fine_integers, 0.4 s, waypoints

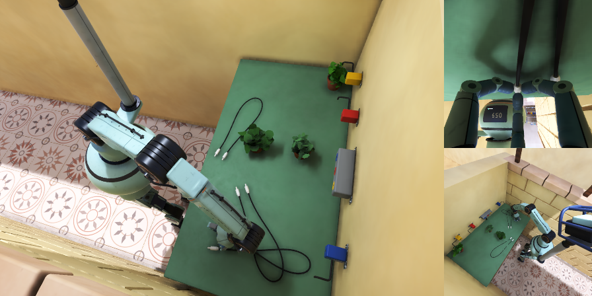R 434 -195 18, -55 9 -83, -55 -78 29, 12, tips 0 -16 132, 12 7 132, -11 6 132. Base. Camera 651 -341 1043, -26 42 -87, 95 28 -15
43382,-19462,1767,27308,-9865,-8715,1223,0,-1578,13179,1228,711,13221,-1084,598,13162,0,0,0

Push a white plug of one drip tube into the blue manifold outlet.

43377,-19463,3108,27292,-9867,-8731,880,0,-1316,13011,1002,426,13015,-1201,612,13226,-6,20,0
